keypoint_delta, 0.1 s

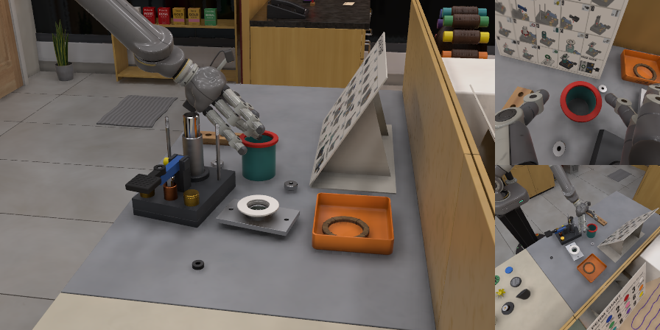R 3 498 1294, 77 64 0, 2 -3 -100, 104, tips 0 -65 176, 30 122 159, 0 62 178, -30 123 159. Base. Camera 625, -1 42 91, 100 2 0

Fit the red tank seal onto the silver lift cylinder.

R493512503524474494510474485t500500500i500503497m500501500r500502498 B500500500
